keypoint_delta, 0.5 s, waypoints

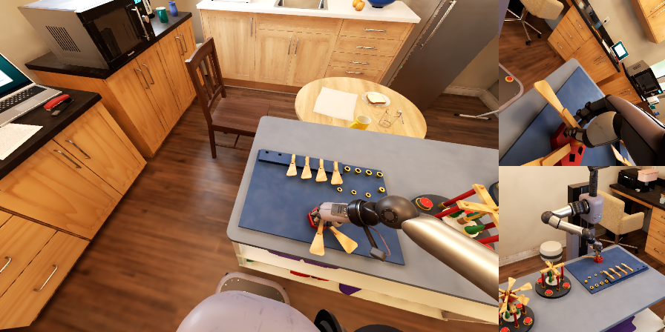R 219 540 182, 3 100 6, -92 0 38, 7, tips 13 30 105, 20 49 105, 5 50 105, -9 36 47. Base. Camera 605, 0 81 59, 100 0 0

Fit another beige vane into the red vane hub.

R502506500491501504504500499t503517494i498490496m499493497r500500500 B500500500
